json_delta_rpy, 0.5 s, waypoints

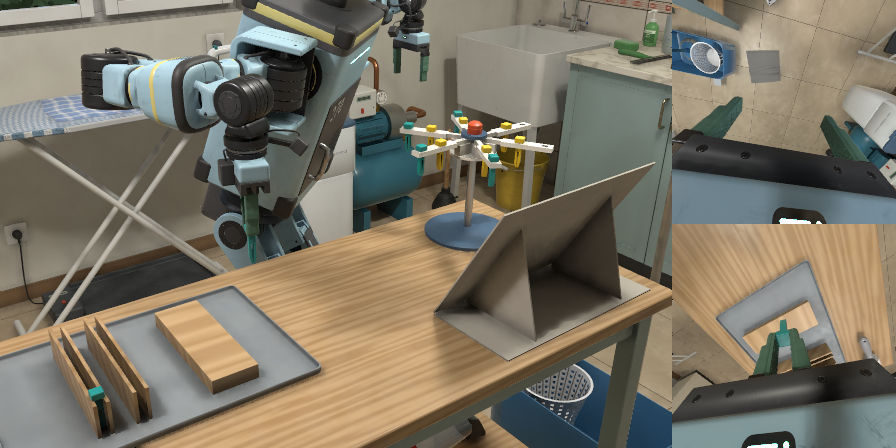R 115 -599 252, 0 -2 -100, 55 -83 2, 17. L 162 539 238, 0 0 -100, -77 64 0, 110. Base. Camera 556 -1627 770, -25 87 -42, 96 27 0

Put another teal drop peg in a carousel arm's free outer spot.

{"right": {"position": {"x": 127.6, "y": 158.4, "z": 43.2}, "rotation": {"roll": 1.1, "pitch": -0.5, "yaw": -13.6}, "grip": 0.08}, "left": {"position": {"x": 0.1, "y": 0.0, "z": 0.0}}, "base": {"forward": -0.1, "left": 0.3, "turn_left": 0.0}}
